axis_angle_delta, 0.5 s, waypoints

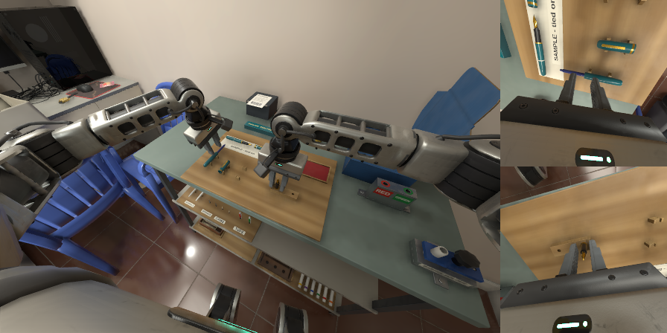R 419 16 40, 0 -1 -100, 22 97 -1, 22. L 510 247 56, 25 -6 -97, -91 33 -26, 28. Base. Head 14 47. Camera 117 20 431, 66 17 -73, 25 -97 0

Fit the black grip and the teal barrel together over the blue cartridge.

right position: 0.0 0.0 0.0
left position: -1.8 0.4 -0.2; rotation: -0.25 0.05 0.97 63.2
base: -0.1 0.0 0.0
head: 0.1 -0.1
